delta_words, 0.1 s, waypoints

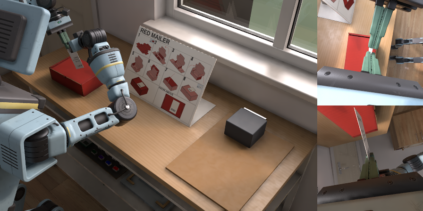R -377 780 1347, -62 51 60, -69 1 -72, 0. L -402 796 1371, 37 87 -34, -69 1 -73, 0. Base. Camera 1009, 0 64 77, 100 0 0

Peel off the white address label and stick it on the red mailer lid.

R right 0 L right 0 tipaway 0 close 1 B500500500
